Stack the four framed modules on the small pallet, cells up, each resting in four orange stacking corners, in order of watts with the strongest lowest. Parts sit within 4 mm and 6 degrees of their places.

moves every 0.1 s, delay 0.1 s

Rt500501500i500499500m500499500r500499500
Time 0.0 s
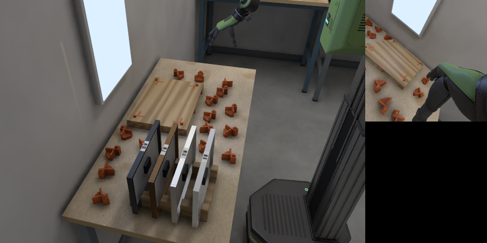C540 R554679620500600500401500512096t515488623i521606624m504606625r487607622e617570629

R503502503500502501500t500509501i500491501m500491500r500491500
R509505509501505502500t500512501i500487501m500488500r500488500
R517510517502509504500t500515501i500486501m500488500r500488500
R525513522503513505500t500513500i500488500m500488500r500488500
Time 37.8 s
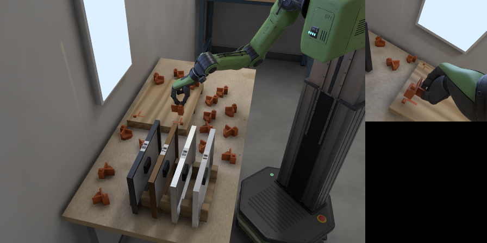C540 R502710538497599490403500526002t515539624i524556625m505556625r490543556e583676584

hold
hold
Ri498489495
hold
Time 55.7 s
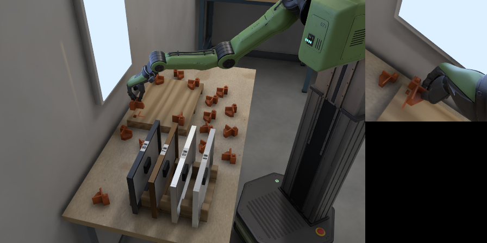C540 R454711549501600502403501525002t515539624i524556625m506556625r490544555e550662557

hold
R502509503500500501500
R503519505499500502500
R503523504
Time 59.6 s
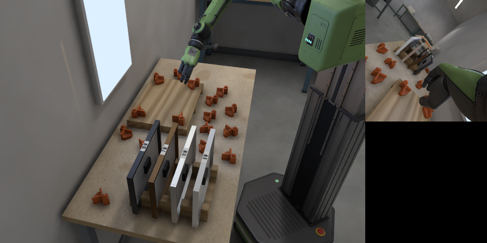C540 R507689555468593484483478404024t515527624i524566625m506566625r490540566e568604622

R506482490510474492500
R508482488509474491500
R510482488509474491500
R512483488509474491500
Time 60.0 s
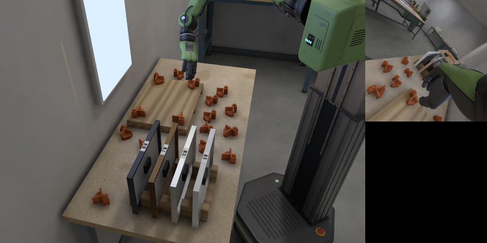C540 R511681551486599490521493402024t515527624i524566625m506566625r490540566e551583606

R515485488508475490500
R515487490507479491500
R514490492505483492500
R512495495503487494500
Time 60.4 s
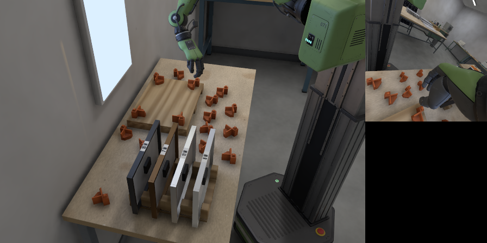C540 R517675546502600499553498415024t515527624i524566625m506566625r490540566e541572587

R509498497502491496500
R505499498501495497500
hold
R500500500
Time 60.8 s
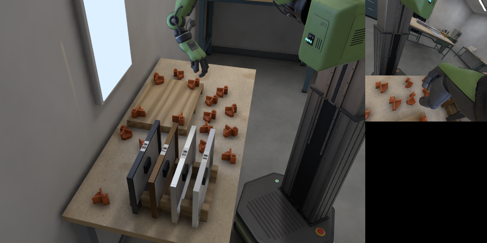C540 R521674545508600502562497422024t515527624i524566625m506566625r490540566e538570579

hold
hold
Rt500496501i500506502m500503501r500500501
Rt500484502i500518503m500513502r500498514
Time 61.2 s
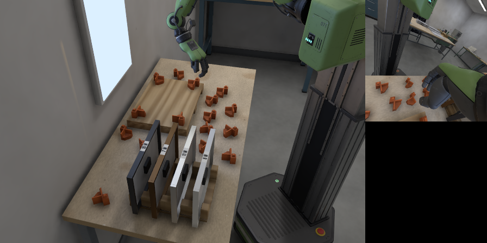C540 R521674545508600502562497422024t515527624i524566625m506566625r490540566e538570579

Rt500471501i498527501m499524502r499511540
Rt500467498i497531497m498529501r497547553
Rt500476496i497522496m498527498r498564539
Ri499511497r499547515
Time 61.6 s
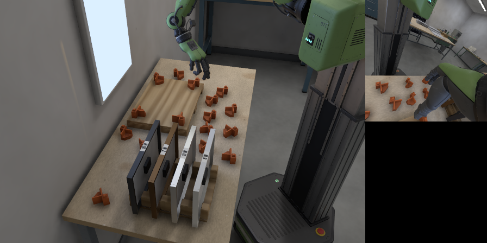C540 R521674545508600502562497422086t515496625i522600626m505594628r488566618e538570579

Rr500526499
Rr500511498
hold
B500500502
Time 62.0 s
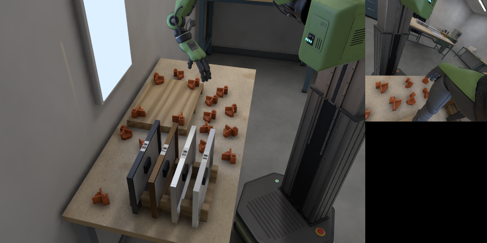C540 R521674545508600502562497422096t515488623i521606624m504606625r488606622e538570579

B503500509
B507500521
R499501498500500500500 B511500534
R498501497 B514501546
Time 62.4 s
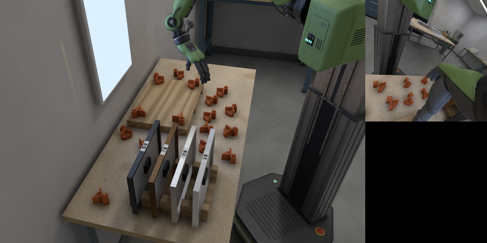C540 R518674539507600502565497424096t515488623i521606624m504606625r487607622e535570576

B518501556
B521501563
B522501569
B523502574
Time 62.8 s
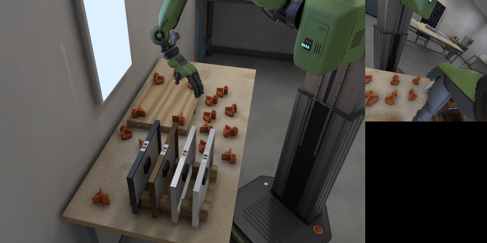C540 R509674513507600504578497437096t515488623i521606624m504606625r487607622e520570554

B524502576
B524502573
B523502571
B521502565
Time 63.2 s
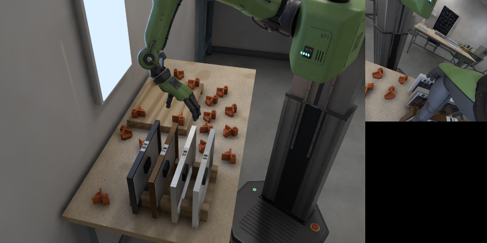C540 R504674477506600505590497457096t515488623i521606624m504606625r487607622e506570519

B519501558
B516501548
B512501538
B508501526
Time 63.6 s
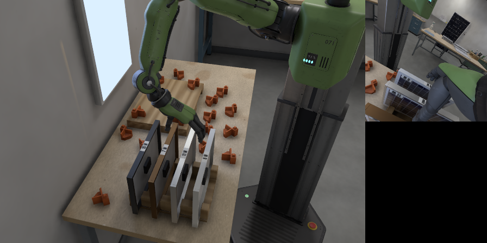C540 R505674452505600506596497471096t515488623i521606624m504606625r487607622e500570490

B504500513
hold
hold
hold
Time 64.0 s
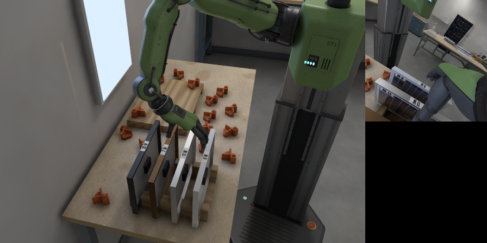C540 R507674445504600506597497476096t515488623i521606624m504606625r487607622e500570482

hold
hold
hold
R500504500e500504500
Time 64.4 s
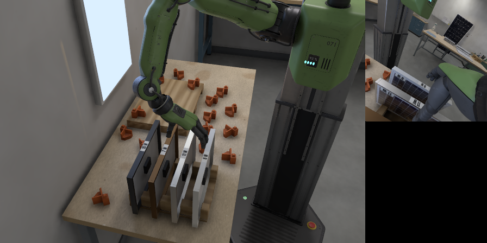C540 R507674445504600506597497476096t515488623i521606624m504606625r487607622e500570483

R500511500e500511500
R500517500e500517500
R500518499e500517500
R500513499e500512500
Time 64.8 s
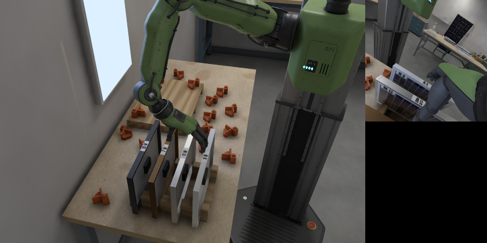C540 R507680445505600506597497476096t515488623i521606624m504606625r487607622e500575483

R501505500
hold
hold
hold
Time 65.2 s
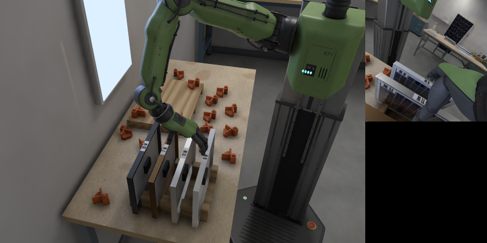C540 R507682445505600506597497476096t515488623i521606624m504606625r487607622e500578483

hold
hold
R500500500
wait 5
R500501499500500501500t500513502i500489501m500493500r500492500
R499503498500500502500t500517502i500485501m500488500r500488500
R499504497500501503500t500516501i500487500m500488500r500488500
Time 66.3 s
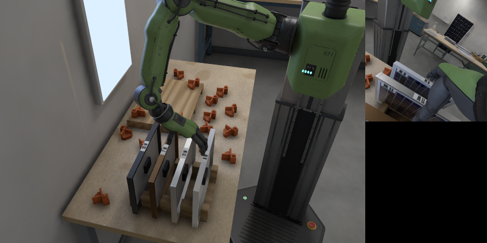C540 R507682445504600506597498476096t515491623i521603625m504604625r488605622e500578482

R499505497499501503500t500511500i500489500m500488500r500488500
R500504498499500502500t500511500i500487500m500488500r500488500
R499504499500500502500t500513500i500487500m500488500r500488500
R499505499500500502500t500511500i500488500m500488500r500488500
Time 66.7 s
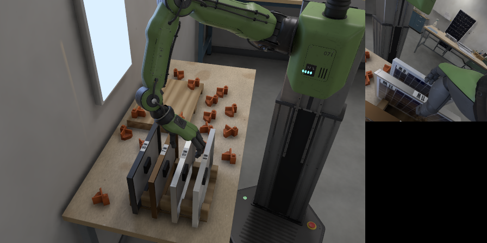C540 R506684444500600505597501475061t515509625i521584625m504588625r488588622e500578481

R500505498500500502500t500508500i500495500m500489500r500489500
R500506499500500503500t500502500i500496500m500495500r500495500
R500508499500500503500t500498500i500499500m500499500r500496500
R501514500499500505500t501504499i500495500m500499500
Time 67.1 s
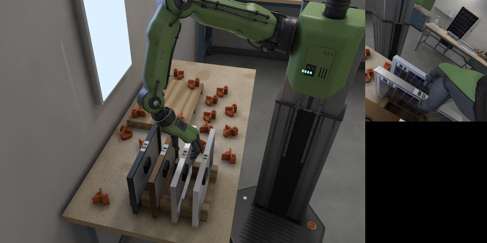C540 R506687443497600506597504475038t515520625i521574625m504574625r488575622e500579480

R501519500499500506500t500502500i500499500m500498500
R501520500499500507500t500508498i500496499m500497499
R502519500500500507500t500499500i500502500m500499500
R502512500500499505500
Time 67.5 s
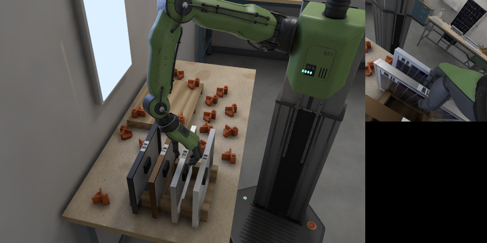C540 R505694443488599505596512475033t515523624i521570625m504573625r488573622e500581477

R501505500
hold
hold
Rt500504500i500496500m500496500r500495500
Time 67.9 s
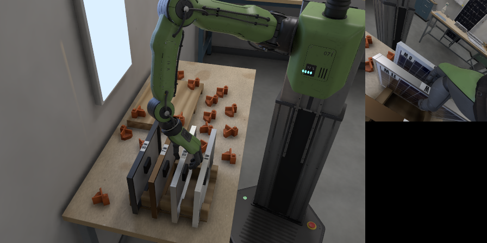C540 R506697443484599505596517476036t515521624i521572625m504573625r488573622e501582474

R500500499501499500500i500495500m500495500
R500501499501499501500t500504500i500495500m500495500r500495500
Rt500504500i500495500m500495500r500495500
R500501500i500495500m500495500r500495500
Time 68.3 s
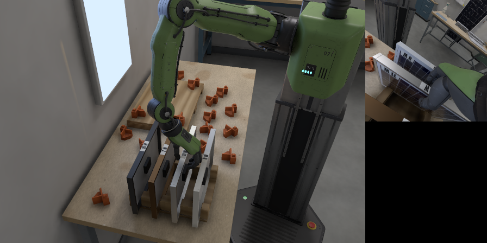C540 R506698443483598505596517477026t515525624i521567625m504567625r488567622e501582473

Rt500504500i500495500m500495500r500495500
Rt500504500i500495500m500495500r500495500
Rt500504500i500495500m500495500r500495500
Rt500504500i500495500m500495500r500494500
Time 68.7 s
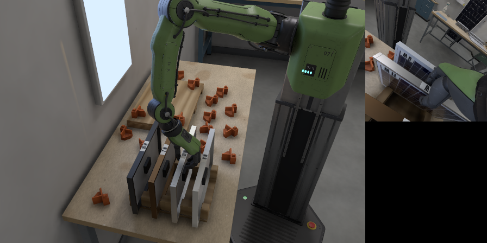C540 R505698443483598505596518477015t516530624i521561626m504561625r488561622e501582473

Rt499504500i500494500m500495500r500494500
Rt499500500i500494500m500495500r500494500
Ri500494500m500495500r500495500
Rt500504499i500497499m500499499r500495500
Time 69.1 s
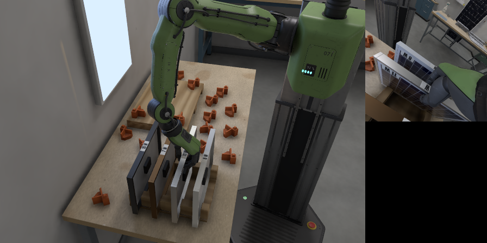C540 R505698443483598505596518477007t515532624i521554626m504555626r488554622e501582473

Rt502520493i499491495m500496497
Rt504535485i498484491m501493495
Rt506542476i498477486m501489494r501492496
Rt506539477
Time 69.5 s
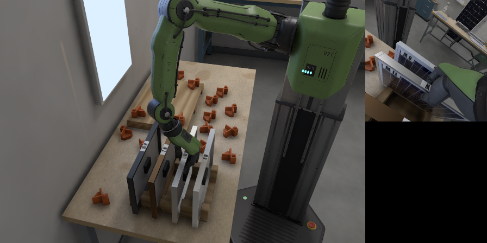C540 R505698443483598505596518477000t515537623i523551624m505552624r487551623e501582473

Rt506540477i495476487m500489495r502490495
hold
R501496500t506540476i498476486e500496499
R501490500e500490499
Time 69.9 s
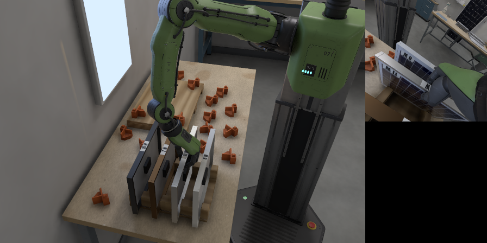C540 R505698443483598505596517477000t515537623i521550625m505551624r487550622e501582473

R500483499e500483500
R501476499e501478501
R501468499e501473503
R501469499e501474502
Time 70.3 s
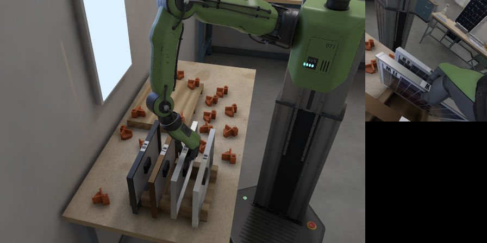C540 R506690443484599505596517477000t515537623i521550624m505551624r487550622e501576473

R501473500e501476500
R501475501e501477500
R501474501i498474485r501495498e501477500
R501476501e501477500
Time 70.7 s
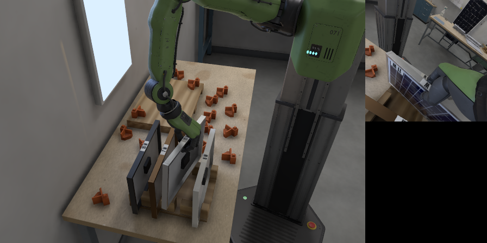C540 R505679443485599505596516476000t517538623i520552625m505549623r488546620e501565474

R501475501e501477499
R501475501e501477500
R500474500e501477500
R501476501e501478499
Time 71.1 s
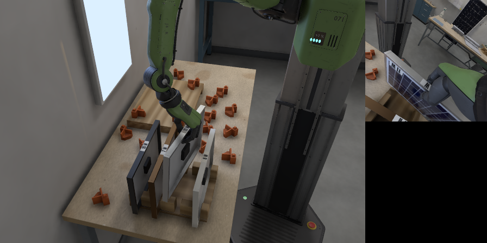C540 R505669443484599505596516476000t517538623i521552625m505549624r488547621e501555474

R501481501e500480498
R501488501t503540477e500488497
hold
hold
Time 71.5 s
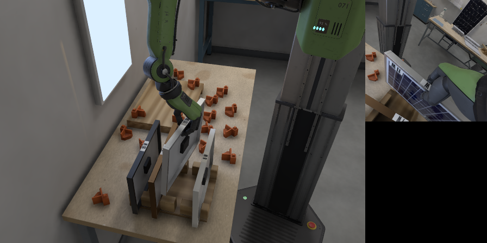C540 R505663443483598505596517477000t517538623i521552625m505549624r488546621e501547473

hold
hold
hold
R501489495
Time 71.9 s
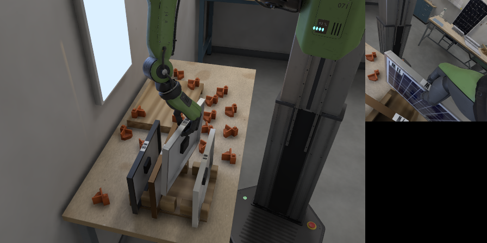C540 R505663443483598505596517477000t516538623i521552625m505550624r488547621e501547473

R499481490500501500500
R497472486499503499500
R495465484499505499500
R495462485499506498500
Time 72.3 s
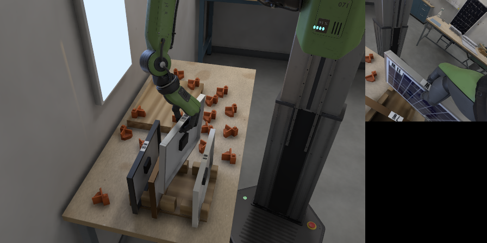C540 R504654439484599505595517473000t516538623i521552625m505550624r488547621e502543474

R495464488500505498500
R496471492500504498500
R497479494499503499500
R499489497
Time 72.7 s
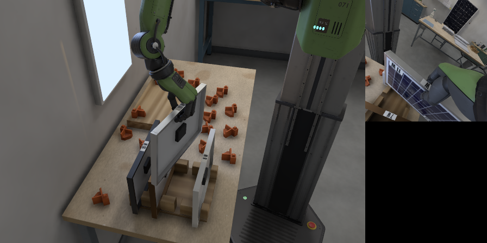C540 R502641434487599506593514467000t516538623i521552625m505550624r488547621e504536477

Rt502539477m500491494r501496498
R501497499
hold
hold
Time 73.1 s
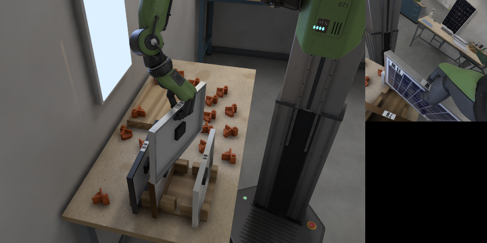C540 R501640434488599505593514466000t516538623i521552625m502549623r488547621e505535478

hold
hold
R502497500
hold
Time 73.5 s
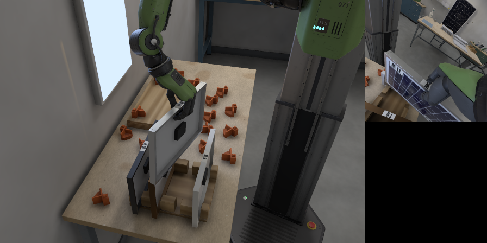C540 R501640434487599505593514466000t516538623i521552625m502549623r488547621e505535478

hold
hold
B498500497
B490500487
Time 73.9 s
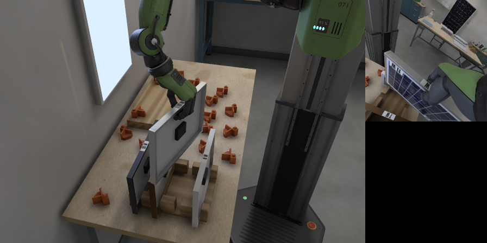C540 R501640434488599505593513466000t516538623i521552625m502549623r488547621e505535478

Rt501539477 B479500473
B469501459
B461502446
R503496505 B453503437
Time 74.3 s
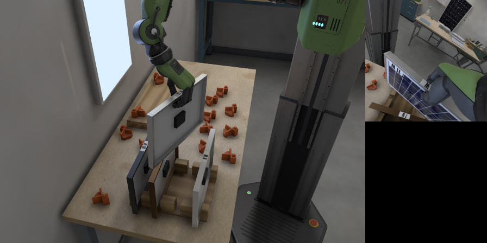C540 R501640453488599507590513458000t516538623i521552625m502549623r488547621e508535494

B448503432
Ri498473484m503490494 B445504429
B444504427
R503497499 B446504430
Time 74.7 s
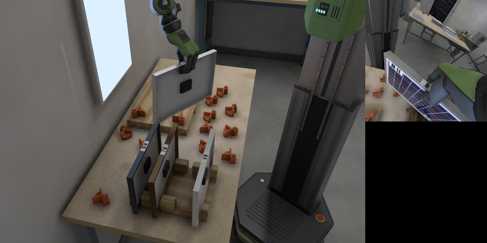C540 R508640500490599509578513439000t516538623i521552625m503549623r488547621e523535536

B449503435
B454503442
B461502450
B470502462
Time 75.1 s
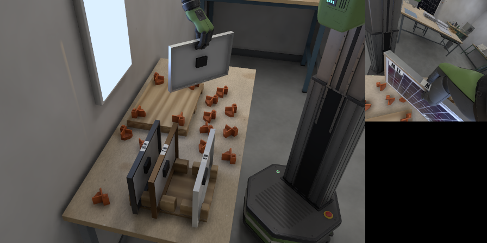C540 R524640541491599510565513425000t516538623i520552625m503549623r488547621e545535574

B481501476
B491501490
R497498495 B493501504
B485500517
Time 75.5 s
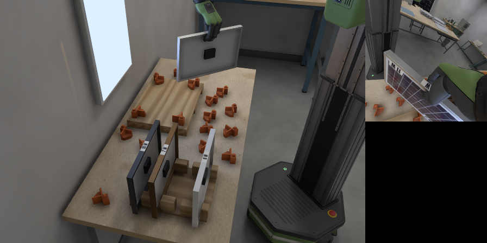C540 R531640552492599511560513421000t515538623i520552625m503549623r488547621e557535588

B472500533
R507495501 B460499546
B450498557
R506495500t500539477i498473484r500497498 B443497565
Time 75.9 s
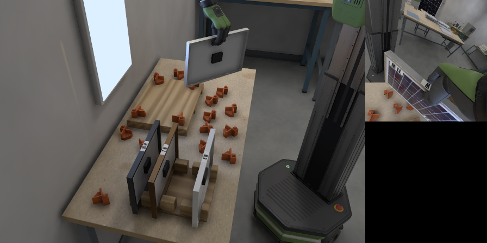C540 R541640544491599510568514428000t515538623i520552625m503549623r488547621e563535584

B439496570
B438496572
B440496569
B444496563
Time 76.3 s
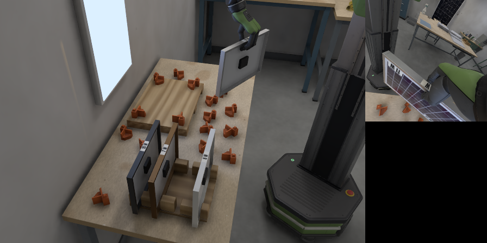C540 R566640533489599508581514444000t515538623i521552625m503550623r487548621e578534577

B451497554
B460498543
B472499531
B485499516
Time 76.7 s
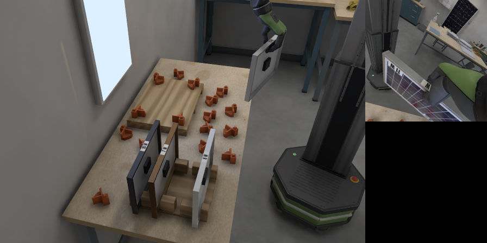C540 R586639530487599506589514457000t515538623i521552625m503550623r487548621e592534573

R497500497
hold
hold
hold
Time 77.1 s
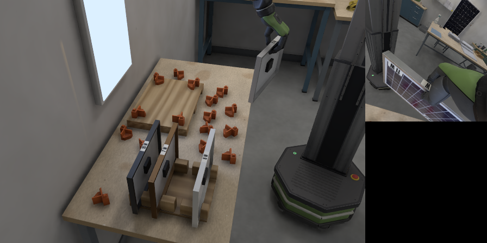C540 R587640529488599506590514459000t515538623i521552625m503550623r487548621e594535573

hold
hold
hold
hold
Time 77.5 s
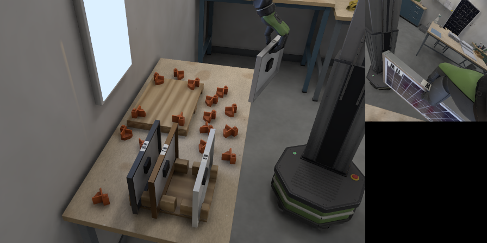C540 R587640529488599506590514458000t515538623i521552625m503550623r487548621e594535573

R504505504500504499500 B500500500
R509513509500509498500
R514523515499514497500
R517530519499519496500
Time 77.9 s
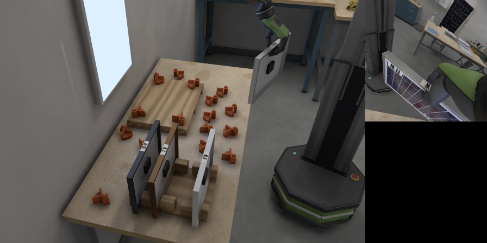C540 R589645532491599507586512450000t515538623i521551625m503550623r487548621e592537576

R520537523498524496500
R522540525498527497500
R524538526498528498500
R524535527498528498500
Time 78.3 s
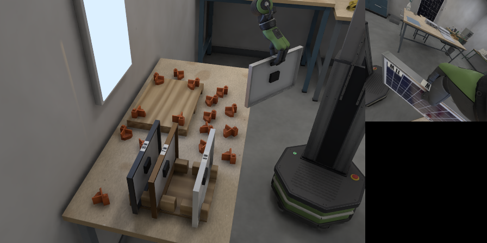C540 R598662542499600506562506422000t515538623i521551625m503550623r487548621e586549591

R524531528498528499500
R524527529499528500500
R523523529500528500500
R523519529500528500500
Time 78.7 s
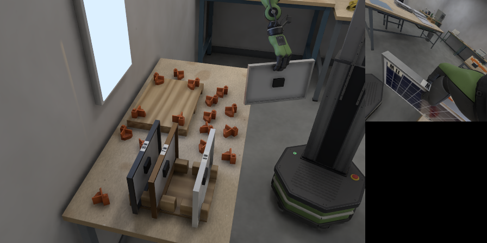C540 R608676555502600504523503403000t515538623i521551625m503550623r487548621e585566614

R523515528500528500500
R522512526500528501500
R520509522500527501500
R519508517500526501500
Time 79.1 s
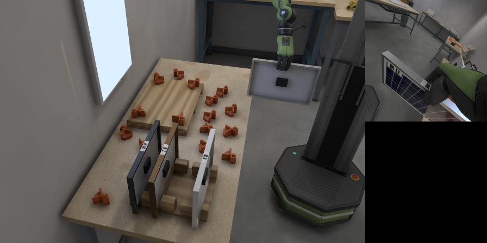C540 R617683567503600503480503402000t515538623i521551625m503550623r487548621e600586642

R516507511500525502500
R513506503500525502500
R510505493500523502500
R506506482500521501500
